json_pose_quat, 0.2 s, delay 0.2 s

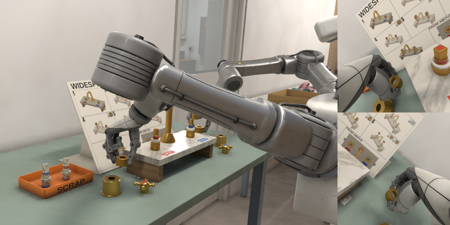R 621 -264 66, 0 0 -100, 99 12 0, 31, tips 15 26 134, 26 73 135, 6 74 135, -11 46 60. L 583 225 66, 0 -1 -100, -99 -13 0, 32, tips 15 -27 134, 25 -75 135, 7 -75 135, -11 -47 60. Base. Camera -112 996 428, 56 -80 -21, -81 -58 5
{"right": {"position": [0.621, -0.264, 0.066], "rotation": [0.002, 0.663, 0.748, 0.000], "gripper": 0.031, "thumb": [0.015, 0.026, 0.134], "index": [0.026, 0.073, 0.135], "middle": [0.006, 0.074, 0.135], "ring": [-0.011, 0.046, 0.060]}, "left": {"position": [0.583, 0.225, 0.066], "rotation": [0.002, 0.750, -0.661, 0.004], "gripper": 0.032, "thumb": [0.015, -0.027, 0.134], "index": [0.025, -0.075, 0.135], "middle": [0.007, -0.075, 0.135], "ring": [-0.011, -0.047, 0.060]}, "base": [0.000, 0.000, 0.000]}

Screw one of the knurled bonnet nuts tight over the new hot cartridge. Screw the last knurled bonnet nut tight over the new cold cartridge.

{"right": {"position": [0.597, -0.201, 0.118], "rotation": [-0.001, 0.549, 0.836, -0.001], "gripper": 0.017, "thumb": [0.015, 0.042, 0.130], "index": [0.025, 0.065, 0.133], "middle": [0.006, 0.067, 0.132], "ring": [-0.012, 0.046, 0.060]}, "left": {"position": [0.576, 0.189, 0.123], "rotation": [-0.001, 0.836, -0.549, 0.000], "gripper": 0.017, "thumb": [0.015, -0.043, 0.130], "index": [0.024, -0.068, 0.133], "middle": [0.006, -0.067, 0.133], "ring": [-0.011, -0.046, 0.060]}}
